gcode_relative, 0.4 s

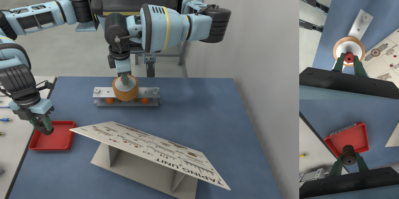R 584 -369 110, 31 -8 -95, 21 98 -1, 38. L 432 -57 186, 0 0 -100, 99 17 0, 28. Base. Camera 837 -9 652, -53 8 -84, 9 100 4

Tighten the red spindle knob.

T1 G91 G1 X0.0 Y0.0 Z0.0 A0.0 B0.0 C0.0 S28.1
T2 G91 G1 X0.1 Y1.0 Z-0.1 A0.0 B0.0 C-50.1 S0.1
